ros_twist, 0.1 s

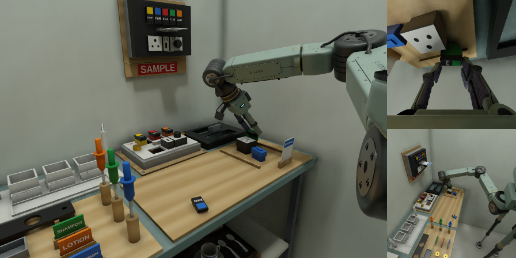R 727 -271 75, -15 -58 -80, 97 -25 0, 44. Base. Camera 174 327 343, 80 -50 -32, -54 -84 -1

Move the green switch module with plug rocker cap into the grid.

twist: {linear: {x: 0.022, y: 0.029, z: 0.161}, angular: {x: -0.01, y: 0.00, z: 0.04}}
gripper: {position: 0.034}
cmd_vel: {linear: {x: 0.000, y: 0.000}, angular: {z: 0.00}}
